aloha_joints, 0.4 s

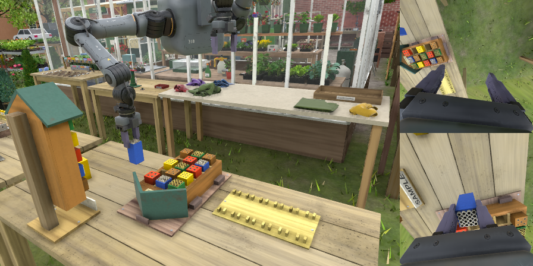R joints 58 92 -92 111 -57 -11 86, 283 -504 194, 0 0 -100, -35 94 0, 43. L joints 143 4 -109 117 -50 40 -152, 318 -40 527, 0 0 -100, 0 100 0, 94. Torso joints 735. Base. Camera 1340 -817 657, -79 48 -38, 54 84 -5
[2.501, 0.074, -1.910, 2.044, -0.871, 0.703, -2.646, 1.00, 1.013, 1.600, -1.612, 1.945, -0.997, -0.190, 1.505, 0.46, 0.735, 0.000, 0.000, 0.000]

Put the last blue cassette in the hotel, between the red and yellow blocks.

[2.501, 0.074, -1.911, 2.044, -0.871, 0.703, -2.647, 1.00, 1.092, 1.375, -1.502, 1.830, -1.200, -0.185, 1.584, 0.36, 0.735, 0.000, 0.000, 0.000]
